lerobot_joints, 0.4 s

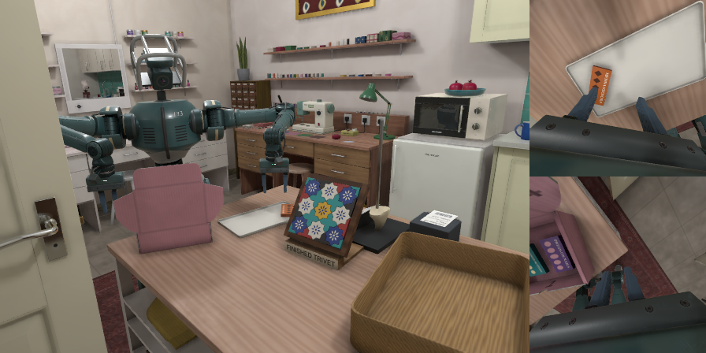R joints 110 44 -118 108 -80 73 -124, 437 -197 128, -1 0 -100, 4 -100 0, 24. L joints 109 78 -117 109 91 -80 14, 398 395 111, 1 -1 -100, -29 -96 0, 68. Torso joints 354. Base. Camera 1650 55 557, -93 22 -29, 25 97 -4
{"right_j1.pos": 109.9, "right_j2.pos": 44.3, "right_j3.pos": -117.7, "right_j4.pos": 108.1, "right_j5.pos": -80.1, "right_j6.pos": 73.5, "right_j7.pos": -123.5, "right_grip.pos": 22, "left_j1.pos": 108.9, "left_j2.pos": 78.0, "left_j3.pos": -117.0, "left_j4.pos": 109.3, "left_j5.pos": 91.0, "left_j6.pos": -80.1, "left_j7.pos": 13.6, "left_grip.pos": 62, "t1.pos": 354.0, "forward.pos": 0.0, "left.pos": 0.0, "turn_left.pos": 0.0}

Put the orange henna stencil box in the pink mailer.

{"right_j1.pos": 109.8, "right_j2.pos": 44.3, "right_j3.pos": -117.7, "right_j4.pos": 108.1, "right_j5.pos": -80.1, "right_j6.pos": 73.5, "right_j7.pos": -123.5, "right_grip.pos": 22, "left_j1.pos": 108.1, "left_j2.pos": 84.3, "left_j3.pos": -115.8, "left_j4.pos": 105.1, "left_j5.pos": 89.5, "left_j6.pos": -81.6, "left_j7.pos": 1.1, "left_grip.pos": 62, "t1.pos": 354.1, "forward.pos": 0.0, "left.pos": -0.2, "turn_left.pos": 0.0}
